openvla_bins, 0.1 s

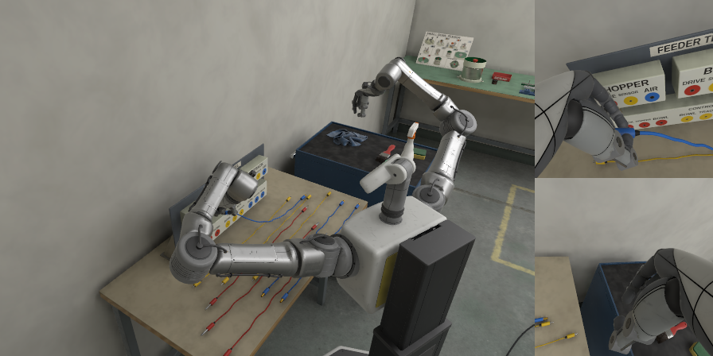R 387 -275 1728, -17 85 50, -26 -53 81, 9, tips 17 32 122, 18 69 124, 6 47 80, -10 43 72. L -149 128 1453, 12 64 76, 95 14 -27, 1, tips 18 -38 122, 19 -62 124, 7 -49 67, -12 -47 61. Base. Camera 1171, 1 -84 -54

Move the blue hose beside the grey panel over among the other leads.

128 128 128 128 128 128 23 128 128 128 128 128 128 128 128 128 128 128 128 121 146 127 128 126 125 1 128 128 128 128 128 128 128 128 128 128 128 128 128 128 128
